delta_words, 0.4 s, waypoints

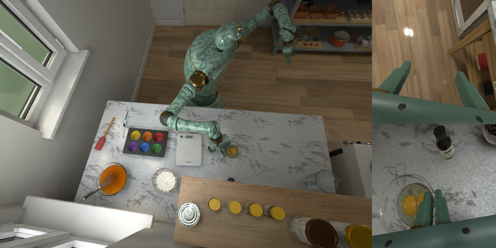R 143 1049 250, 39 80 -46, -90 21 -39, 6. L 638 1008 892, 42 87 -25, -48 -2 -88, 78. Base. Camera 2055, -8 92 39, 100 8 0

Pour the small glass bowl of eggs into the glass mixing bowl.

R up 2 tipaway 0 close 5 L left 1 tipaway 0 B415443502
